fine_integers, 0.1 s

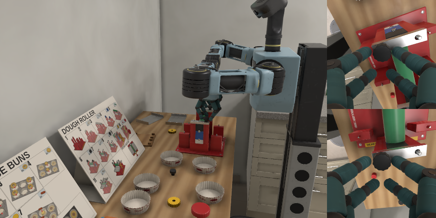R 309 -99 181, 0 -1 -100, 99 -11 0, 27, tips 19 -22 131, 19 22 131, -19 11 127, -19 -11 127. L 302 74 181, 0 0 -100, 95 -31 0, 28, tips 19 22 131, 19 -22 131, -19 -15 130, -19 15 129. Base. Camera 159 1257 612, 27 -91 -32, -96 -28 -2
30863,-9940,18105,23371,20949,-80,2711,1865,-2165,13065,1857,2166,13114,-1857,1124,12732,-1857,-1072,12709,30238,7352,18053,-25433,-18398,26,2782,1921,2228,13131,1857,-2174,13119,-1857,-1496,12951,-1857,1498,12937,0,0,0

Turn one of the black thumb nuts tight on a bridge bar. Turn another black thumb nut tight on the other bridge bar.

32095,-9688,18060,15220,27445,-62,2939,1866,-2205,13061,1857,2220,13105,-1857,1815,12982,-1857,-1814,12959,31472,7350,17997,-18006,-25706,47,3006,1923,2388,13123,1857,-2364,13115,-1857,-1985,12994,-1857,1988,12981,-5,0,2
